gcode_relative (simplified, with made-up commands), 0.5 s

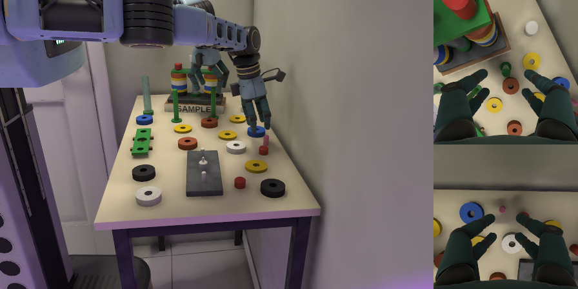R 574 59 71, 22 2 -98, 14 -99 1, 33, tips 19 -25 131, 19 24 131, -19 24 131, -19 -24 131. L 440 254 119, 12 23 -97, 89 -45 0, 58, tips 19 37 131, 19 -37 131, -19 -37 131, -19 37 131. Base. Camera 467 -795 424, -1 90 -44, 100 1 0

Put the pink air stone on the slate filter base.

T1 G91 G1 X1.4 Y2.6 Z-12.5 A0.4 B-0.7 C1.4 S32.7
T2 G91 G1 X0.0 Y0.0 Z0.0 A0.0 B0.0 C0.0 S58.7
